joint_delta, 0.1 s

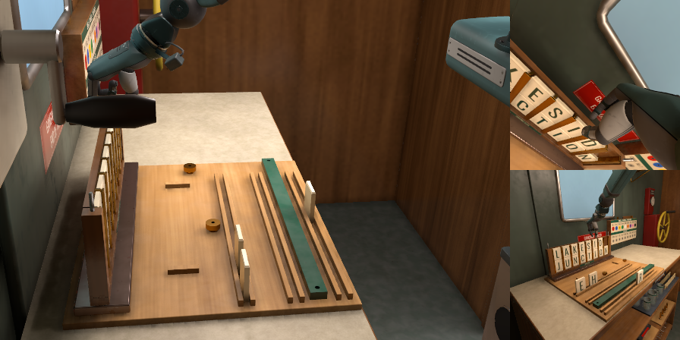R joints -76 71 55 11 -14, 245 755 202, 18 9 -98, 5 99 10, 10, tips 15 28 124, 16 62 126, 7 44 65. Torso joints 866. Base. Camera -822 670 597, 89 -15 -43, -15 -99 3

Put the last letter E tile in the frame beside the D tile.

R478429628442501501t500500500i500503500m500500506
